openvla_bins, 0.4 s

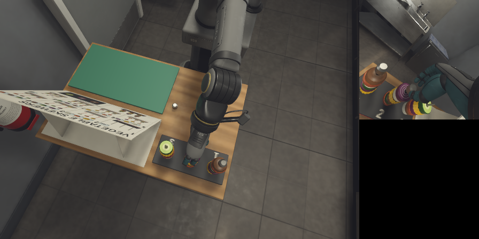R 41 92 506, -2 34 94, -46 83 -31, 23, tips 13 21 105, 18 56 105, 3 57 106. Base. Camera 690, 1 -34 -94

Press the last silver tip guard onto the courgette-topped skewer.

112 67 128 127 145 176 115 128 126 128 128 131 128 128 130 127 128 128 128
